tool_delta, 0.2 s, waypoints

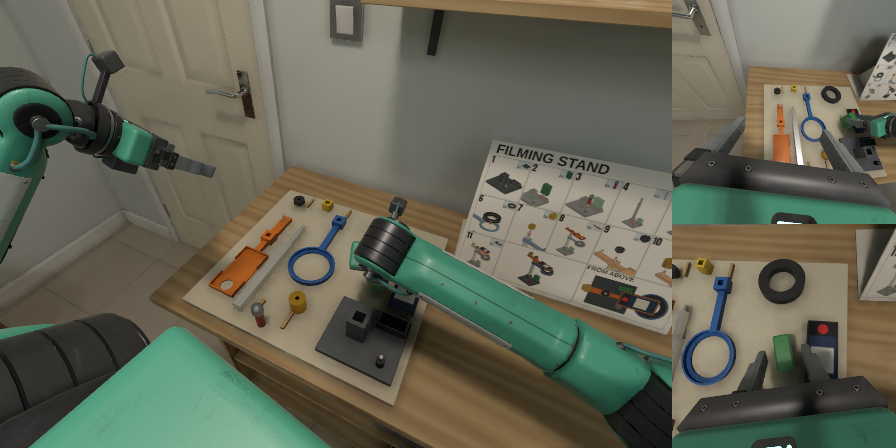R 93 517 433, 10 84 54, 98 0 -18, 50. L -258 291 483, 46 67 58, 79 -1 -61, 110. Base. Head 34 42. Camera 599, 0 68 74, 100 0 0

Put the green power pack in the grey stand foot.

R497500514500500500500 L500500500 B500500500
